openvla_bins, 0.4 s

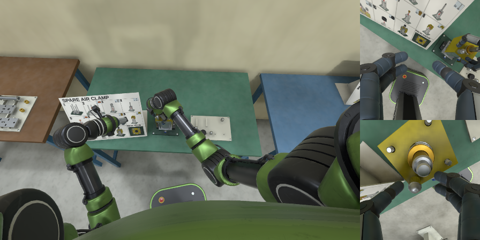R -116 -14 915, 3 46 88, 87 43 -26, 49, tips 0 -35 145, 12 30 147, -12 31 147. L -275 27 725, -6 6 100, 88 -47 8, 39, tips 0 29 146, 12 -27 146, -12 -28 146. Base. Camera 1001, 0 -45 -89

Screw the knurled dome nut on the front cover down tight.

135 132 126 129 126 129 203 128 120 129 128 142 128 128 141 128 128 128 128 128 128 128 81 128 128 128 128 128 128 128 128 128 128 128 128
